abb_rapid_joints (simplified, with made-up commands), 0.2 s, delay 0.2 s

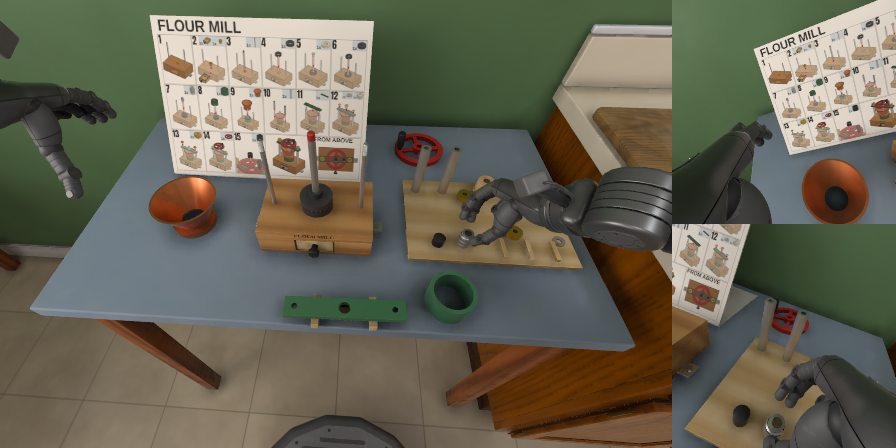R joints 111 67 -118 123 -123 40 -101, 475 -204 859, 0 37 -93, 100 0 0, 37, tips 15 21 124, 23 73 125, 6 73 125, -10 40 66, -21 39 60. L joints 141 84 -117 119 -98 69 -123, 459 357 1003, 7 -25 -97, -97 -26 0, 96, tips 15 36 107, 21 -130 107, 4 -130 108, -13 -130 105, -31 -125 83. Torso joints 212. Base. Head 4 45. Camera 133 6 1291, 61 4 -79, 6 -100 -1
T_ROB_R: MoveAbsJ [111.4,67.3,-117.6,123.2,-123.0,40.5,-100.7], v10, fine, tool0;
T_ROB_R: g_MoveTo 36.9;
T_ROB_R: Set_thumb [15.1,21.2,124.3];
T_ROB_R: Set_index [23.4,73.0,125.4];
T_ROB_R: Set_middle [6.4,73.1,125.0];
T_ROB_R: Set_ring [-9.7,40.4,65.9];
T_ROB_R: Set_little [-20.9,39.1,59.8];
T_ROB_L: MoveAbsJ [141.4,83.7,-117.0,118.9,-98.5,69.1,-122.9], v10, fine, tool0;
T_ROB_L: g_MoveTo 96.0;
T_ROB_L: Set_thumb [15.2,35.9,106.6];
T_ROB_L: Set_index [20.8,-129.5,106.9];
T_ROB_L: Set_middle [3.8,-130.0,108.2];
T_ROB_L: Set_ring [-12.6,-130.4,104.9];
T_ROB_L: Set_little [-30.9,-125.1,83.3];
Set_torso [212.0];
Set_base [0.0,0.0,0.0];
Set_head [3.6,45.0];

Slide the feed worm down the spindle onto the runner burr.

T_ROB_R: MoveAbsJ [108.0,66.9,-117.7,122.4,-127.5,38.7,-98.4], v80, fine, tool0;
T_ROB_R: g_MoveTo 35.6;
T_ROB_R: Set_thumb [15.4,21.9,123.9];
T_ROB_R: Set_index [23.6,71.4,125.9];
T_ROB_R: Set_middle [6.4,72.0,125.8];
T_ROB_R: Set_ring [-9.7,40.4,66.4];
T_ROB_R: Set_little [-21.0,39.1,60.3];
T_ROB_L: Set_thumb [14.8,35.7,107.4];
T_ROB_L: Set_index [20.8,-129.6,106.9];
T_ROB_L: Set_middle [3.9,-130.1,108.6];
T_ROB_L: Set_ring [-12.7,-130.6,104.8];
T_ROB_L: Set_little [-30.7,-124.7,83.9];
Set_base [0.1,0.1,0.0];
